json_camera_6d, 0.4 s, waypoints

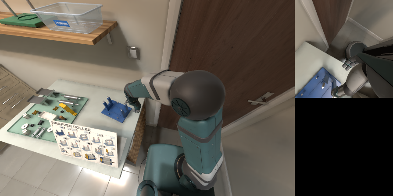R -120 59 717, -59 19 79, 68 65 35, 70, tips 15 4 125, 21 89 125, 4 89 125. Base. Camera 803, 0 -60 -80
{"arm": {"position": [-0.120, 0.059, 0.717], "rotation": [0.442, -0.741, 0.506, 0.677, 0.645, 0.354], "gripper": 0.070, "thumb": [0.015, 0.004, 0.125], "index": [0.021, 0.089, 0.125], "middle": [0.004, 0.089, 0.125]}, "base": [0.000, 0.000, 0.000]}

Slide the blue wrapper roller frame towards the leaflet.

{"arm": {"position": [-0.119, 0.058, 0.717], "rotation": [0.434, -0.743, 0.510, 0.677, 0.642, 0.359], "gripper": 0.070, "thumb": [0.015, 0.004, 0.125], "index": [0.021, 0.090, 0.126], "middle": [0.004, 0.090, 0.125]}, "base": [0.011, 0.000, 0.021]}
